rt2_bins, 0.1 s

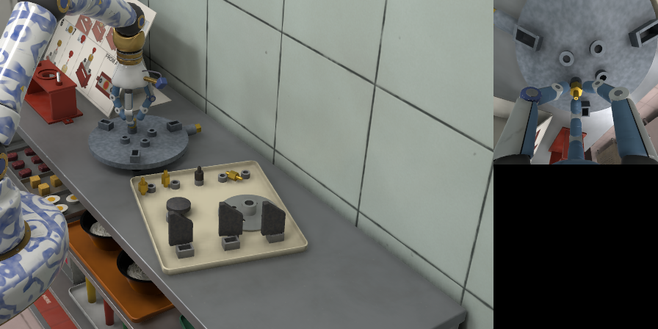R 572 234 78, 0 0 -100, -97 25 0, 25, tips 0 -20 147, 18 10 146, -18 11 146. Base. Camera -469 -1195 1040, 60 60 -53, 72 -69 4

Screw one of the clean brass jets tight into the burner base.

0 128 128 126 127 128 142 226 128 128 128 127 128 127 128 128 128 128 128 128
